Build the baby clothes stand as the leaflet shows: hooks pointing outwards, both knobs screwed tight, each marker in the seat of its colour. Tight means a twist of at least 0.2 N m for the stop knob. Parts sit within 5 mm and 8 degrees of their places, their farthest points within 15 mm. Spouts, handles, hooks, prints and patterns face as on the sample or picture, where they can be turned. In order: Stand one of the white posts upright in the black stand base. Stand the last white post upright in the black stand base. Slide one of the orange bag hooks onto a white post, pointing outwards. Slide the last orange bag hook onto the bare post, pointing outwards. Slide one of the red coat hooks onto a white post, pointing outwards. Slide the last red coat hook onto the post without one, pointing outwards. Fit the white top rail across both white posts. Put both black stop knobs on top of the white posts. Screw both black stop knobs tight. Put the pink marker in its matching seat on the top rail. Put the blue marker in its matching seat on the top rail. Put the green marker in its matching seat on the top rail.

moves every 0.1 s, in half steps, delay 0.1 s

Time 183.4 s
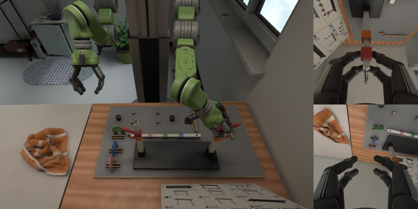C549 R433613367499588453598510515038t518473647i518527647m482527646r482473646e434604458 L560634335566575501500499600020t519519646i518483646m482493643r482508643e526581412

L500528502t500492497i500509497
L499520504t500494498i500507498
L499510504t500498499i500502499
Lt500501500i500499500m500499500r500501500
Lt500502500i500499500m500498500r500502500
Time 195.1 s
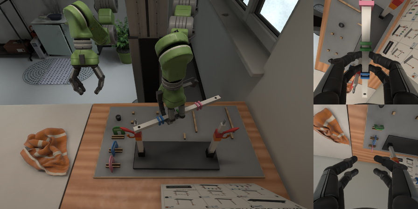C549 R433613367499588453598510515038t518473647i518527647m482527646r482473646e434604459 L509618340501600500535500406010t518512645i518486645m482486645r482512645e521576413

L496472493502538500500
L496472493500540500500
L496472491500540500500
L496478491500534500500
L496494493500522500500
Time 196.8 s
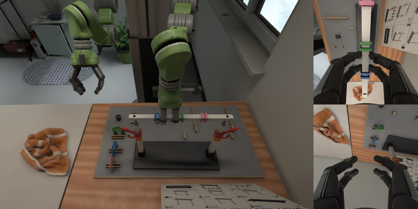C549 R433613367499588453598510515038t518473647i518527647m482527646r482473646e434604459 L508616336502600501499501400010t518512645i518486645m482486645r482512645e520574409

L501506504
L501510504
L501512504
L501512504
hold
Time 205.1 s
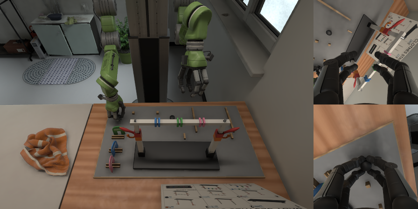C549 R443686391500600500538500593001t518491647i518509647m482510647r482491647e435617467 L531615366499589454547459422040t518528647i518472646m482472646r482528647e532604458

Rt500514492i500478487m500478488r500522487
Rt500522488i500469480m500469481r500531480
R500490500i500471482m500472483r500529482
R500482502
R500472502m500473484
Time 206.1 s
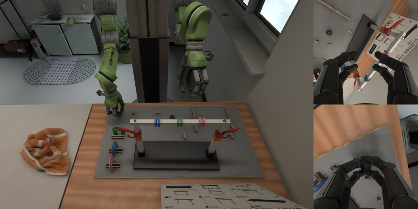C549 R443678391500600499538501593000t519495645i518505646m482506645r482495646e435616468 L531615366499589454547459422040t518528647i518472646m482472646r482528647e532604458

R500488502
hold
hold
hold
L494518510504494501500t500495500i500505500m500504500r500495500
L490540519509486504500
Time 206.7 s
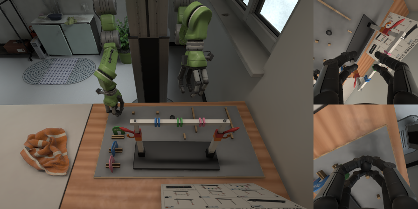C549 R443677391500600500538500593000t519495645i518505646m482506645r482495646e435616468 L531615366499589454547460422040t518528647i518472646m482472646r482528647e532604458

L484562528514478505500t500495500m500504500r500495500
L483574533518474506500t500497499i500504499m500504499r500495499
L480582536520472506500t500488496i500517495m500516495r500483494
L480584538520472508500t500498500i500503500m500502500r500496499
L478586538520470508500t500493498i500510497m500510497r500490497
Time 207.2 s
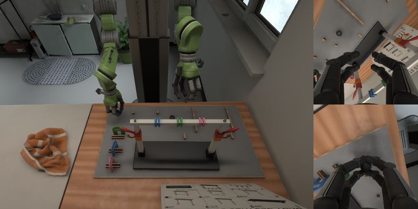C549 R443677391500600500538500593000t519495645i518505646m482506645r482495646e435616468 L527633373503594467565473429016t518517644i518485644m482484644r482515644e531607464

L478586538520470508500t500506502i500492503m500493503r500509503
L480586536520470508500i500493502
L480586536520470508500
L480584536520470508500
L480582536520472508500
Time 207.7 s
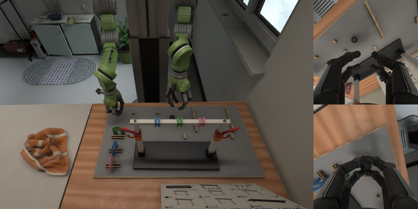C549 R443677391500600500538500593000t519495645i518505646m482506645r482495646e435616468 L521655383503599486583490446027t518522646i518479646m482479647r482521646e531609467

L484574528518476506500
L489566523515480505500
L493552514509486504500
L498542509505492503500
L499530504502496501500
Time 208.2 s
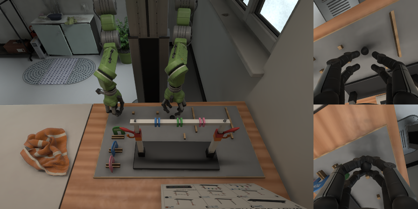C549 R443677391500600500538500593000t519495645i518505646m482506645r482495646e435616468 L518673389500600499592500461028t518522646i518478646m482478647r482522647e530610465

L500522502
L500512502
hold
hold
hold
hold
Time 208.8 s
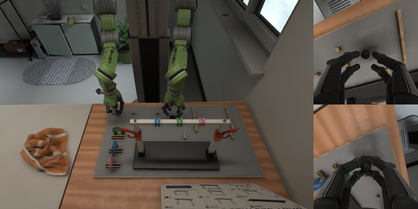C549 R443677391500600500538500593000t519495645i518505646m482506645r482495646e435616468 L518677389500600500592500462028t518522646i518478646m482478647r482522647e530611465

hold
hold
hold
L500500500
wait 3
L499516502
L499532504
L499540504
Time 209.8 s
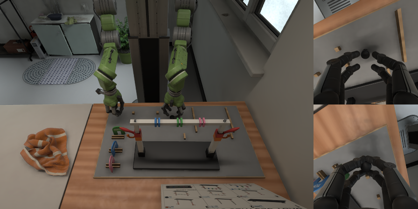C549 R443677391500600500538500593000t519495645i518505646m482506645r482495646e435616468 L518679389500600500592500462028t518522646i518478646m482478647r482522647e530612465

L499534502t500498500i500502500m500503500r500497500
L499528502i500503499m500504499r500497499
L500518502t500492498i500513496m500513496r500487496
L501510504t500497500i500503500m500502500r500497500
L500502502t500494498i500509497m500509497r500491497
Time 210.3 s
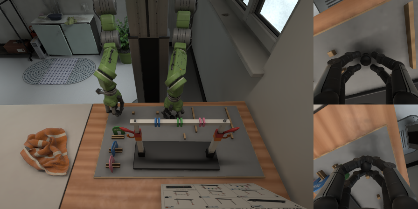C549 R443677391500600500538500593000t519495645i518505646m482506645r482495646e435616468 L518687389500600500592500462016t518517645i518485645m482486645r482515645e530613464

Lt500502501i500496502m500496502r500504502
Lt500500501i500499502m500499502r500501502
Lt500499501i500500502m500500502r500500502
Lt500497501i500503501m500504501r500497501
Lt500496500i500505500m500505500r500495500
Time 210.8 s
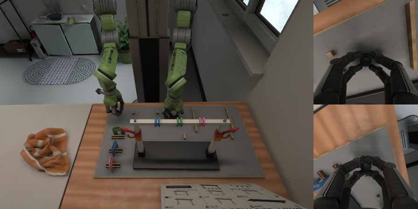C549 R443677391500600500538500593000t519495645i518505646m482506645r482495646e435616468 L518687389500600500592500462013t518515646i518486646m482486647r482514646e530613464

Lt500496500i500505500m500505500r500495500
Lt500495500i500505500m500506500r500495500
Lt500496500i500505500m500506500r500495500
Lt500495500i500505500r500494500
Lt500494500i500505500m500505499
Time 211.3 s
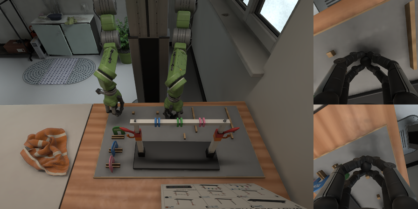C549 R443677391500600500538500593000t519495645i518505646m482506645r482495646e435616468 L518687389500600500592500462004t518510647i518491647m482491648r482510647e530613464

Lt500498499i500504498m500505498r500496498
Lt500490495i500516492m500517492r500484492
Lt500482490i500527485m500528485r500473485
Lt500477487i500532480m500533479r500467480
L500492502t500479488i500531481m500531480r500469481
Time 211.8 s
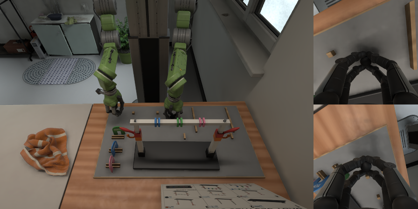C549 R443677391500600500538500593000t519495645i518505646m482506645r482495646e435616468 L518687389500600500592500462000t519506646i518495646m482495647r482506647e530613464

L500482502
L500472500
L500468500
L500468500
L499472502
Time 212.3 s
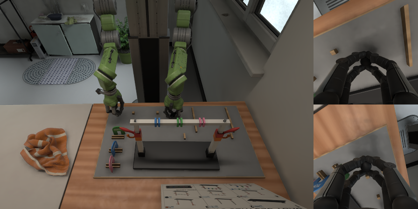C549 R443677391500600500538500593000t519495645i518505646m482506645r482495646e435616468 L518681389500600500592500462000t519506646i518495646m482495647r482506646e530612465

L500476502
L500480502
L500488502
hold
hold
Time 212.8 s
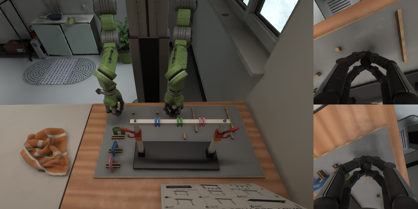C549 R443677391500600500538500593000t519495645i518505646m482506645r482495646e435616468 L518677389500600500592500462000t519506646i518495646m482495647r482506646e530611465

L504476499500498500500
L507454496500492500500
L516444490498480500500
Re500498498 L525448486500470498500e503492485
L533450482500462500500
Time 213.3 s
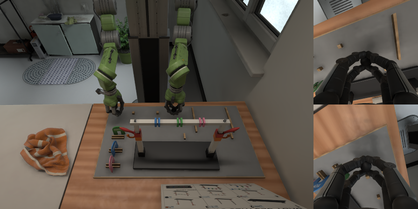C549 R443677391500600500538500593000t519495645i518505646m482506645r482495646e435616468 L520668387499600499596500471000t519506646i518495646m482495647r482506646e531609464

L536452477500460500500
L538454477500460500500
L536454477502462500500
L536454479502462500500
L536454479500462498500
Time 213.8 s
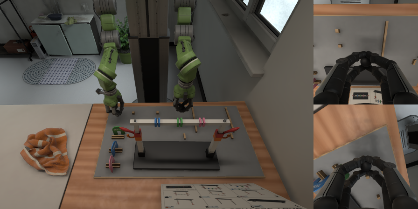C549 R443677391500600500538500593000t519495645i518505646m482506645r482495646e435616468 L529657381500600500600500505000t519506646i518495646m482495647r482506646e532604457

L536454477500462498500
L536454477500462500500
L533454476500460500500
L531454474500460498500
L530454470500462498500
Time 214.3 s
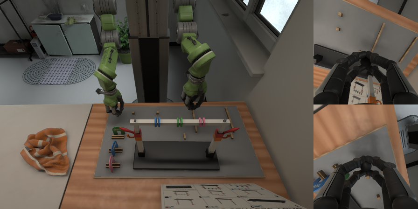C549 R443677391500600500538500593000t519495645i518505646m482506645r482495646e435616468 L538645375500600500592500539000t519506646i518495646m482495647r482506646e534597450

L530454468500462498500
L527454467500462500500
L525454467500462500500
L523454466498462500500
Re500498498 L520454462498462499500e510468456
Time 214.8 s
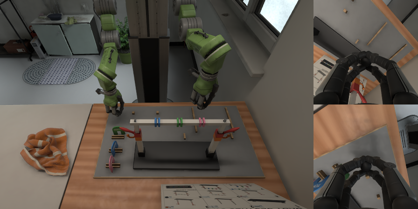C549 R443677391500600500538500593000t519495645i518505646m482506645r482495646e435616468 L546634367501600500574499567000t519506646i518495646m482495647r482506646e537588440

L518456461500462498500e510466455
Re500502498 L517456459500460500500e509462453
L517456459498460500500
L515458459498462500500
L515456459500462498500
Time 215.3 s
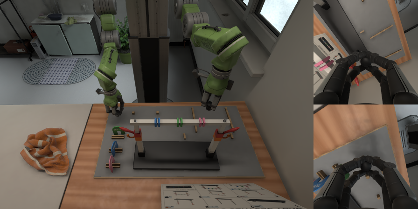C549 R443677391500600500538500593000t519495645i518505646m482506645r482495646e435616468 L550623356501600500546499589000t519506646i518495646m482495647r482506646e540578429

L515456459500462498500
L513456458498462500500
L513456458498462500500
L515458458500462500500
L515458459498462499500
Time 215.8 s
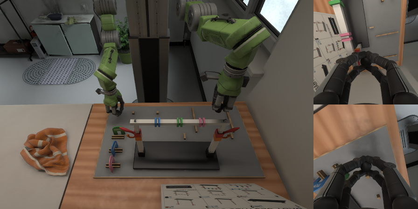C549 R443677391500600500538500593000t519495645i518505646m482506645r482495646e435616468 L554612344501600501514499599000t519506646i518495646m482495647r482506646e542565417

L512470464498468499500
L510484471498474499500
L506502482500484500500
L503512493
L500512500498500500500
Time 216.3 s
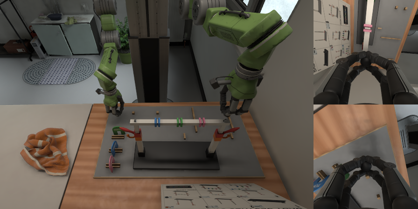C549 R443677391500600500538500593000t519495645i518505646m482506645r482495646e435616468 L557609336501600501491499600000t519506646i518495646m482495647r482506646e544559411

hold
hold
hold
hold
hold
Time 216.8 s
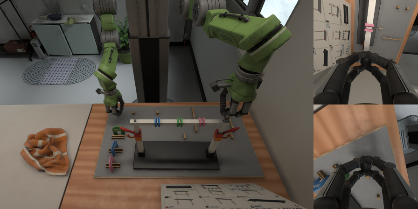C549 R443677391500600500538500593000t519495645i518505646m482506645r482495646e435616468 L557610336501600500491500600000t519506646i518495646m482495647r482506646e544559411

hold
L497498505
hold
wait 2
L499504502
L499510502500500502500
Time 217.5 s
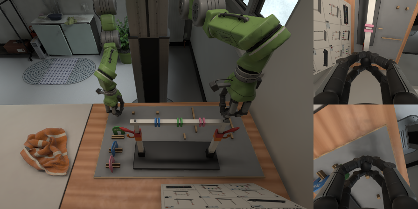C549 R443677391500600500538500593000t519495645i518505646m482506645r482495646e435616468 L557610336501600500492500600000t519506646i518495646m482495647r482506646e544560412

L499514502
L499514502
L499512504
L499510504
L499508502
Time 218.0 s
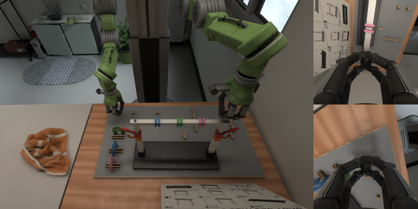C549 R443677391500600500538500593000t519495645i518505646m482506645r482495646e435616468 L557614336500600501492499600000t519506646i518495646m482495647r482506646e544562412

L499508502
L499514502m500530481
L499518502
hold
Li500529482
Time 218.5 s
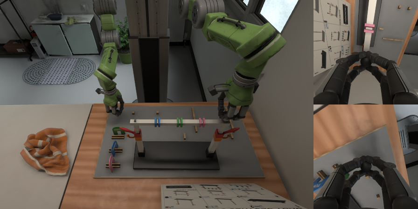C549 R443677391500600499538501593000t519495645i518505646m482506645r482495646e435616468 L557614336501600500491500600000t519506646i518495646m482495646r482506646e544562411

hold
hold
L501504504
L501494506
L501484504
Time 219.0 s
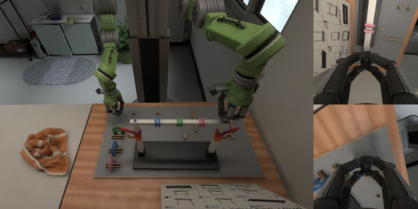C549 R443677391500600500538500593000t519495645i518505646m482506645r482495646e435616468 L557614336500600500492500600000t519506646i518495646m482495646r482506646e544562411

L499478504
L499476504
Re500498498 L497482505e501494494
R499498502 L499488504e501496494
Le501498496
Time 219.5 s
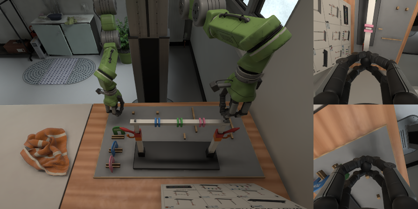C549 R443677391500600500538500593000t519495645i518505646m482506645r482495646e435616468 L557610336500600500492500600000t519506646i518495646m482495647r482506646e544560411

L500498502
hold
hold
hold
hold
hold
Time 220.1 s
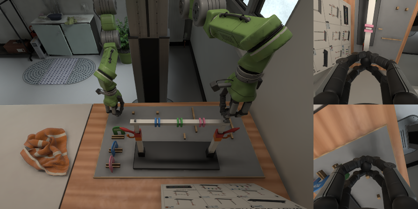C549 R443677391500600500538500593000t519495645i518505646m482506645r482495646e435615468 L557610336500600501492499600000t519506646i518495646m482495647r482506646e544559411

L499504502
L498510500
L498514500
L500514500
L500512502
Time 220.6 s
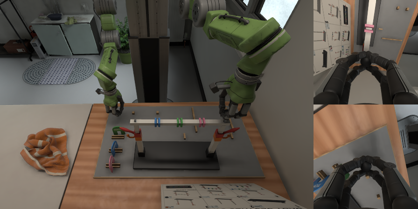C549 R443677391500600500538500593000t519495645i518505646m482506645r482495646e435615468 L557612336500600501492499600000t519506646i518495646m482495647r482506646e544561411

L501508504
L499508504
L499508504
L499512502
L499516502
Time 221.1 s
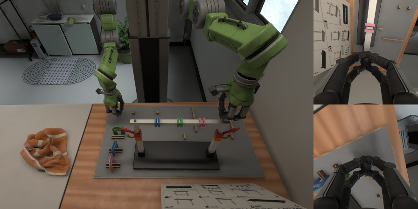C549 R443677391500600500538500593000t519495645i518505646m482506645r482495646e435615468 L557614336500600500491500600000t519506646i518495646m482495646r482506646e544562411

hold
L499516504
hold
hold
L499504504
L499492504
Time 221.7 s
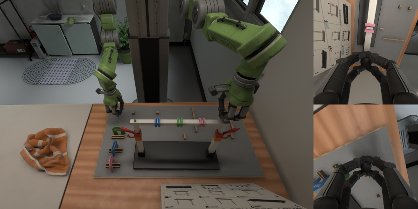C549 R443677391500600500538500593000t519495645i518505646m482506645r482495646e435615468 L557614336501600500491500600000t519506646i518495646m482495646r482506646e544562411

L500484502
L500476502
L499476504500500502500
L497480507
hold
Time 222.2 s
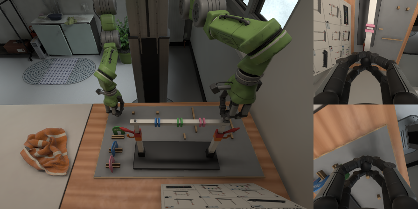C549 R443677391500600500538500593000t519495645i518505646m482506645r482495646e435615468 L557610336499600501492499600000t519506646i518495646m482495646r482506646e544559411

L499496502
hold
hold
hold
hold
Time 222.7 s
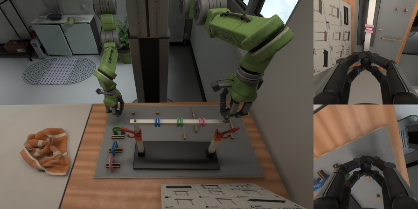C549 R443677390500600500538500593000t519495645i518505646m482506645r482495646e435615468 L557609336499600501492499600000t519506646i518495646m482495647r482506646e544558411

hold
hold
L499504504
L499510504
L497514505498500499500
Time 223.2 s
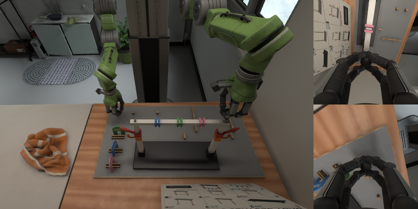C549 R443677391500600500538500593000t519495645i518505646m482506645r482495646e435615468 L557611336499600501492499600000t519506646i518495646m482495647r482506646e544559411

Re501498496 L497512503e498522500
L499512502
L499510504
L499508504
L499508502
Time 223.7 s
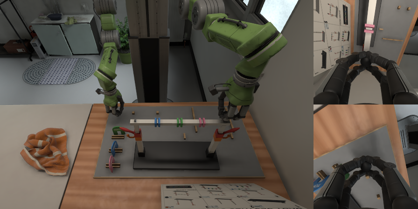C549 R443677391500600500538500593000t519495645i518505646m482506645r482495646e435615468 L557614336500600500492500600000t519506646i518495646m482495646r482506646e544563412

L500512502
L501516504
hold
hold
L499516502
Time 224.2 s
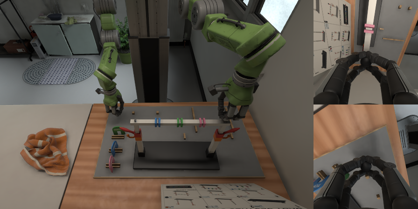C549 R443677391500600499538500593000t519495645i518505646m482506645r482495646e435615468 L557614336500600499492501600000t519506646i518495646m482495646r482506646e544563412

hold
L499514502
L501504504
L501492504
L500484502
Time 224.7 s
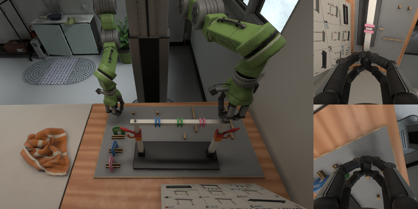C549 R443677391500600500538500593000t519495645i518505646m482506645r482495646e435615468 L557614336500600500492500600000t519506646i518495646m482495646r482506646e544563411

L500476502
L501476504
L499480506
L499488504
hold
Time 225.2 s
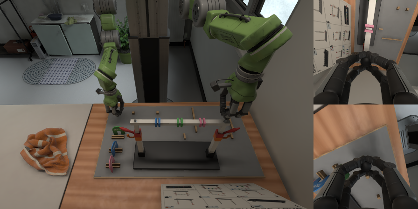C549 R443677391500600500538500593000t519495645i518505646m482506645r482495646e435615468 L557609336500600500492500600000t519506646i518495646m482495646r482506646e544560411

hold
hold
hold
hold
hold
hold
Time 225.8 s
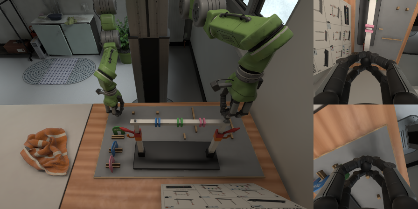C549 R443677391500600500538500593000t519495645i518505646m482506645r482495646e435615468 L557609336500600500492500600000t519506646i518495646m482495646r482506646e544560411

L499506502
L500512502
L500516502
L500514500500502500500
L499512502
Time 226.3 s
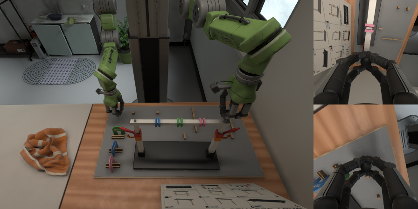C549 R443677391500600500538500593000t519495645i518505646m482506645r482495646e435615468 L557612336500600500492500600000t519506646i518495646m482495646r482506646e544561411

L499508502500500500500
L499508502
L500508502
L499512504
L499516504
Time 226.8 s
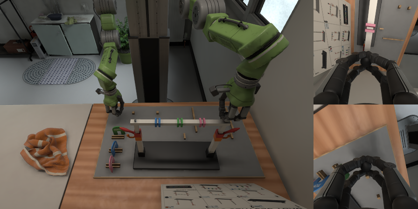C549 R443677391500600500538500593000t519495645i518505646m482506645r482495646e435615468 L557614335500600500492500600000t519506646i518495646m482495646r482506646e544562411

hold
L500516502
hold
hold
L499504506
